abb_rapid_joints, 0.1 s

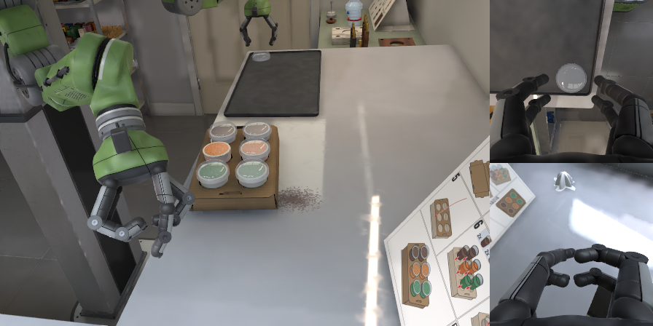R joints 36 -31 51 93 139 84 -91, 411 -526 182, 35 -61 -71, -87 -50 0, 0, tips 0 0 147, 18 11 108, -18 11 108, -18 -11 108. L joints 54 26 3 74 133 131 80, 374 593 71, 0 -1 -100, -100 -1 0, 69, tips 18 43 147, 18 -43 147, -18 -43 147, -18 43 147. Torso joints 832. Base. Camera 618 -856 545, -20 80 -56, 98 17 -9
T_ROB_R: MoveAbsJ [36.4,-31.5,50.8,92.8,138.7,83.5,-90.9], vmax, fine, tool0;
T_ROB_R: g_MoveTo 0.0;
T_ROB_R: Set_thumb [0.4,0.0,146.5];
T_ROB_R: Set_index [18.4,11.2,108.4];
T_ROB_R: Set_middle [-18.4,11.2,108.2];
T_ROB_R: Set_ring [-18.4,-11.3,108.3];
T_ROB_L: MoveAbsJ [53.5,26.2,3.1,74.0,132.8,130.6,79.9], vmax, fine, tool0;
T_ROB_L: g_MoveTo 69.2;
T_ROB_L: Set_thumb [18.2,42.6,146.7];
T_ROB_L: Set_index [18.4,-42.7,146.6];
T_ROB_L: Set_middle [-18.4,-42.7,146.8];
T_ROB_L: Set_ring [-18.4,42.9,146.7];
Set_torso [832.1];
Set_base [0.0,0.0,0.0];

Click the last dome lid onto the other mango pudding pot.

T_ROB_R: Set_thumb [0.5,-0.1,146.6];
T_ROB_R: Set_index [18.4,11.4,108.6];
T_ROB_R: Set_middle [-18.4,11.3,108.4];
T_ROB_R: Set_ring [-18.4,-11.4,108.2];
T_ROB_L: MoveAbsJ [53.8,25.5,4.6,72.5,134.0,128.5,80.8], vmax, fine, tool0;
T_ROB_L: g_MoveTo 70.0;
T_ROB_L: Set_thumb [18.2,42.7,146.7];
T_ROB_L: Set_index [18.4,-43.4,146.6];
T_ROB_L: Set_middle [-18.4,-43.5,146.8];
T_ROB_L: Set_ring [-18.4,43.2,146.8];
